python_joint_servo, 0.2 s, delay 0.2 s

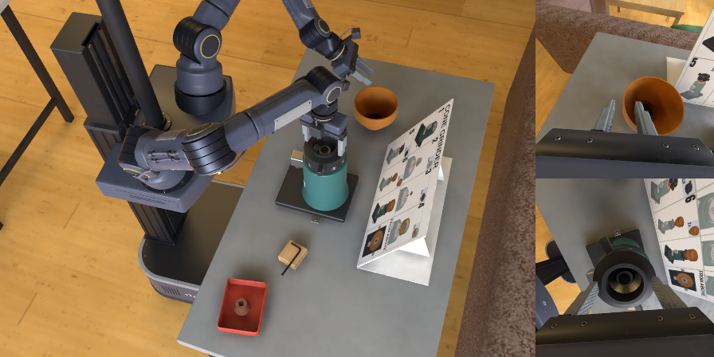R joints 3 47 48 83 130 -82 -20, 493 -41 256, 0 0 -100, 96 -28 1, 88. L joints 60 46 58 118 51 -40 85, 543 309 146, 71 6 -70, 9 -100 0, 32. Torso joints 538. Base. Camera 714 -918 1503, -22 50 -84, 96 28 -9
right.servo_j([0.052, 0.824, 0.843, 1.441, 2.275, -1.438, -0.343])
right.gripper.move(0.088)
left.servo_j([1.040, 0.806, 1.008, 2.056, 0.894, -0.705, 1.476])
left.gripper.move(0.032)
torso.move(0.538)
base.move(0.000, 0.000, 0.000)

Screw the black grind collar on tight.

right.servo_j([0.121, 0.890, 0.989, 1.444, 2.177, -1.506, -1.166])
